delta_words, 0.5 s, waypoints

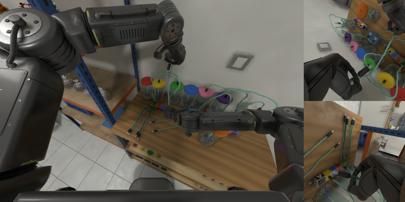R 113 487 344, 31 58 75, -95 25 20, 0, tips 15 31 90, 16 44 91, 6 38 53, -8 36 47, -18 35 42. L 86 236 446, -26 72 65, -93 -37 5, 0, tips 16 -29 91, 16 -43 92, 5 -38 52, -9 -36 47, -19 -35 43. Base. Head 0 49. Camera 671, 0 75 66, 100 0 0

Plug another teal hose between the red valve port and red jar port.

R left 23 down 17 away 23 tipaway 4 cw 2 tipleft 4t504523484i506478481m500500500r500500500l501499501 L left 27 down 45 away 97 tipaway 21 tipright 4 open 1t502478485i505521482m500500500r500500499l500500500 B500500500 E501500
